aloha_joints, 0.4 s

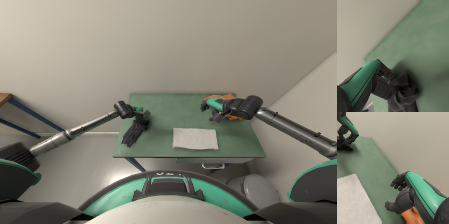R joints 10 64 -32 126 39 -50 27, 412 -198 949, 8 4 -100, 90 42 9, 46, tips 15 16 124, 21 77 125, 4 78 125, -13 78 122, -28 80 109. L joints 31 46 -59 99 28 -58 46, 452 173 824, -13 2 -99, -98 13 13, 7, tips 15 -27 124, 20 -50 125, 3 -49 126, -12 -48 122, -28 -90 109. Torso joints 371. Base. Head 0 53. Camera 83 0 1420, 59 0 -81, 0 -100 0
[0.540, 0.796, -1.034, 1.731, 0.484, -1.006, 0.809, 0.07, 0.015, -0.027, 0.124, 0.020, -0.050, 0.125, 0.003, -0.049, 0.126, -0.012, -0.048, 0.122, -0.028, -0.090, 0.109, 0.169, 1.124, -0.554, 2.196, 0.675, -0.865, 0.478, 0.48, 0.015, 0.016, 0.124, 0.021, 0.077, 0.125, 0.004, 0.078, 0.125, -0.013, 0.078, 0.122, -0.028, 0.080, 0.109, 0.371, 0.000, 0.000, 0.000, 0.001, 0.920]

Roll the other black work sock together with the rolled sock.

[0.584, 0.717, -1.036, 1.648, 0.469, -1.007, 0.788, 0.00, 0.016, -0.043, 0.120, 0.020, -0.041, 0.122, 0.004, -0.044, 0.124, -0.012, -0.048, 0.122, -0.028, -0.090, 0.109, 0.172, 1.122, -0.555, 2.191, 0.679, -0.865, 0.474, 0.48, 0.015, 0.016, 0.124, 0.021, 0.076, 0.125, 0.004, 0.078, 0.125, -0.013, 0.078, 0.122, -0.028, 0.079, 0.109, 0.371, 0.000, 0.000, 0.000, 0.001, 0.919]
